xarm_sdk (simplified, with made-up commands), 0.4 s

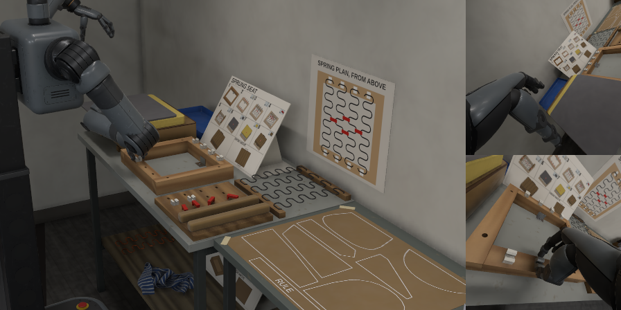R 372 27 50, 1 -3 -100, 90 -43 2, 9, tips 14 28 123, 25 62 124, 6 45 63, -14 43 56. L 432 489 392, 16 -7 -98, -86 49 -18, 96, tips 17 13 122, 29 -106 123, 6 -107 125, -18 -107 121. Base. Camera -582 -1996 960, 52 77 -38, 83 -56 1
right.set_servo_cartesian([371.5, 26.6, 49.5, 178.9, 1.2, 64.4])
right.set_gripper_position(83)
right.move_thumb(13.9, 27.6, 122.7)
right.move_index(24.9, 62.1, 124.1)
right.move_middle(5.6, 44.8, 63.1)
right.move_ring(-13.6, 42.8, 56.4)
left.set_servo_cartesian([431.9, 489.4, 391.9, -169.9, 0.9, -119.4])
left.set_gripper_position(850)
left.move_thumb(16.9, 12.7, 122.0)
left.move_index(29.1, -106.0, 123.5)
left.move_middle(5.6, -106.9, 124.6)
left.move_ring(-18.0, -107.0, 121.0)
base.move(0.0, 0.0, 0.0)

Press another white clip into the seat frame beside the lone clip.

right.set_servo_cartesian([374.6, -16.6, 79.5, 178.8, 1.2, 64.9])
right.set_gripper_position(164)
right.move_thumb(15.9, 21.3, 122.7)
right.move_index(25.9, 70.3, 124.2)
right.move_middle(5.6, 43.8, 69.1)
right.move_ring(-13.6, 41.8, 61.4)
left.set_servo_cartesian([430.8, 489.2, 392.2, -169.9, 0.9, -119.4])
left.move_thumb(16.8, 12.6, 122.0)
